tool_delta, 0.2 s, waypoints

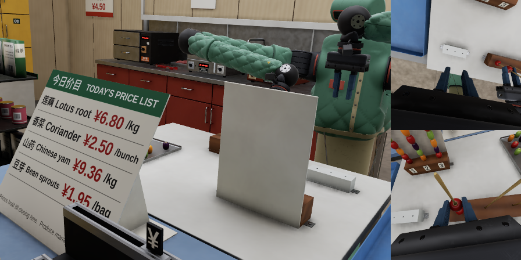R 261 321 1254, -40 70 -59, -83 0 56, 29. L 447 187 1101, 0 100 0, -78 0 63, 28. Base. Camera 476, 1 28 96, 100 -5 0

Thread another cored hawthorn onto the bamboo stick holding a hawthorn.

R477500524500500500496 L500500500
